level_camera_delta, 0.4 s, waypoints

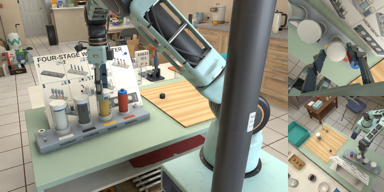R -167 336 831, 0 100 0, 7 0 100, 68. Base. Camera 483, -1 39 92, 100 2 0

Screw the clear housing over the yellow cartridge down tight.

R500500500500454500500 B500500500
